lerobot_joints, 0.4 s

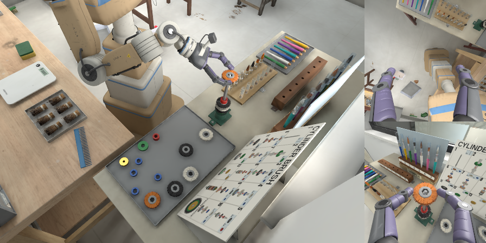R joints 23 24 -13 112 -37 -61 146, 561 -246 242, 86 13 -50, 15 -99 0, 49, tips 0 -34 146, 0 32 146. L joints 148 -1 -146 66 -78 73 -137, 421 213 479, 0 0 -100, 0 -100 0, 126, tips 0 75 146, 0 -74 147. Torso joints 575. Base. Camera 622 -822 804, -20 51 -83, 93 37 1
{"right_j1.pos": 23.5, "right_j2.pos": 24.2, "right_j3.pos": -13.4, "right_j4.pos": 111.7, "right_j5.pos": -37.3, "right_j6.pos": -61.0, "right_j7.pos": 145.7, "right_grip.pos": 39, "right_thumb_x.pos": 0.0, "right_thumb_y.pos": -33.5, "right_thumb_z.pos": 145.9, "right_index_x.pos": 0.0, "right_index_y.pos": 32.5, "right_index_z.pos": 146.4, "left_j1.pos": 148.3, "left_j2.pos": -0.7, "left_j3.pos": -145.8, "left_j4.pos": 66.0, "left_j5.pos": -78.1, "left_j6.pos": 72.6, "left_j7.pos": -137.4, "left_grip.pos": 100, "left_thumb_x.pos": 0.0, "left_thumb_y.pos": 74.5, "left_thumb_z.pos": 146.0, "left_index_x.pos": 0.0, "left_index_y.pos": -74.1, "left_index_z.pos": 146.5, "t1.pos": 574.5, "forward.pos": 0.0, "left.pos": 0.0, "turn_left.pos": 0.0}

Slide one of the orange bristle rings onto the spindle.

{"right_j1.pos": 18.5, "right_j2.pos": 26.8, "right_j3.pos": -21.9, "right_j4.pos": 106.9, "right_j5.pos": -16.5, "right_j6.pos": -53.3, "right_j7.pos": 133.5, "right_grip.pos": 28, "right_thumb_x.pos": 0.0, "right_thumb_y.pos": -23.3, "right_thumb_z.pos": 144.0, "right_index_x.pos": 0.0, "right_index_y.pos": 19.4, "right_index_z.pos": 144.1, "left_j1.pos": 148.3, "left_j2.pos": -0.7, "left_j3.pos": -145.8, "left_j4.pos": 65.9, "left_j5.pos": -78.1, "left_j6.pos": 72.7, "left_j7.pos": -137.4, "left_grip.pos": 100, "left_thumb_x.pos": 0.0, "left_thumb_y.pos": 74.5, "left_thumb_z.pos": 146.0, "left_index_x.pos": 0.0, "left_index_y.pos": -74.1, "left_index_z.pos": 146.5, "t1.pos": 574.5, "forward.pos": 0.1, "left.pos": 0.0, "turn_left.pos": 0.0}
